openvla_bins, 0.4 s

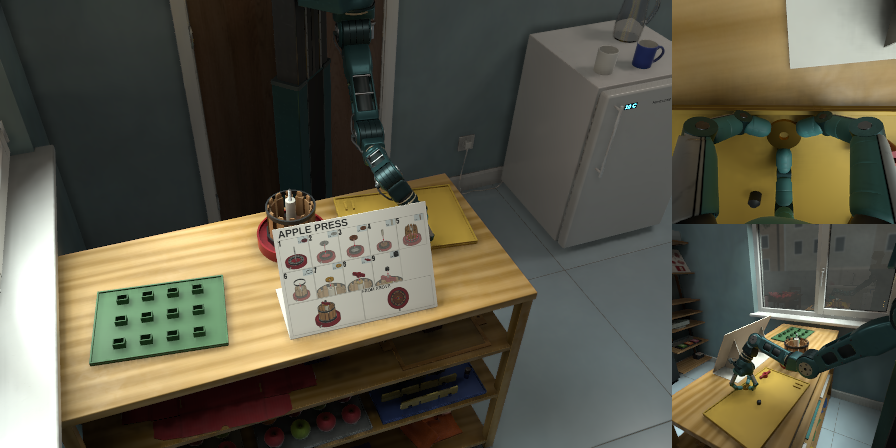R 217 59 1971, 1 76 65, -94 -21 26, 32, tips 0 -25 137, 21 12 137, -21 12 137. Base. Camera 1344, -1 -76 -65

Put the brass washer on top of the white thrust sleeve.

128 124 124 128 128 128 29 128 128 126 127 128 126 129 128 126 128 128 128
